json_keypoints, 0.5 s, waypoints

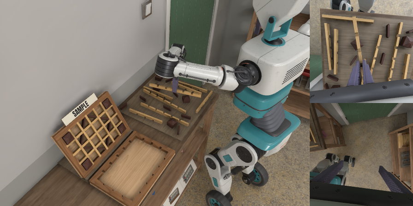R 297 -326 317, 0 0 -100, 0 -100 0, 128. L 413 250 87, 1 -1 -100, -53 85 -1, 9. Base. Camera -425 1073 1070, 57 -46 -68, -63 -78 0
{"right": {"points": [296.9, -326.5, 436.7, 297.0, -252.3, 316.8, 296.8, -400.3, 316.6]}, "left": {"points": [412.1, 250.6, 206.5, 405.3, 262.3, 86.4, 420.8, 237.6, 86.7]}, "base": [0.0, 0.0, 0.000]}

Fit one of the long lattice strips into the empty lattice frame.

{"right": {"points": [296.8, -326.3, 436.8, 297.0, -252.2, 316.8, 296.8, -400.2, 316.8]}, "left": {"points": [307.2, 405.7, 207.4, 298.6, 410.8, 87.3, 316.2, 400.9, 87.4]}}
